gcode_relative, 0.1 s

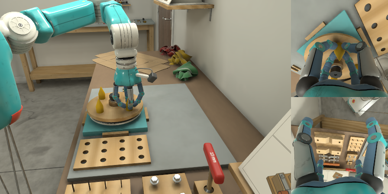R 403 -112 321, 0 0 -100, 0 100 0, 126, tips 0 -73 123, 72 0 123, 0 72 123, -72 0 123. L 327 417 87, 1 1 -100, 73 -68 0, 17, tips 0 15 122, 15 0 122, 0 -15 121, -15 0 121. Base. Camera 715 -79 425, -49 75 -45, 84 54 -2

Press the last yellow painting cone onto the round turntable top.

T2 G91 G1 X0.8 Y-0.3 Z-0.8 A0.0 B0.0 C0.0 S1.8
T2 M100 (middle) 0.0 0.7 -1.6
